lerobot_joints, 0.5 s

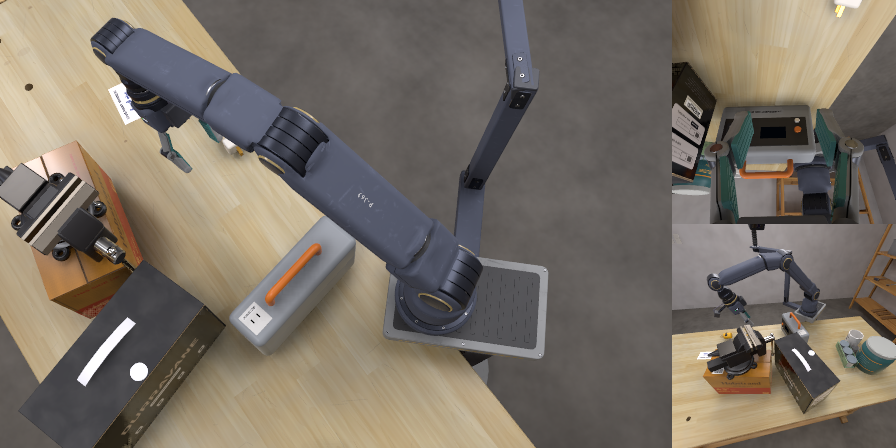R joints 18 43 -10 61 9 100 5, 522 -162 192, -35 22 -91, -53 -85 0, 59. Camera 229 242 1164, 5 -30 -95, -99 -15 -1
{"j1.pos": 18.1, "j2.pos": 43.5, "j3.pos": -10.1, "j4.pos": 61.3, "j5.pos": 9.2, "j6.pos": 100.2, "j7.pos": 4.9, "grip.pos": 61}

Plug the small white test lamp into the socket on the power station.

{"j1.pos": 29.1, "j2.pos": 62.8, "j3.pos": -10.9, "j4.pos": 43.3, "j5.pos": 13.4, "j6.pos": 106.5, "j7.pos": 6.1, "grip.pos": 66}
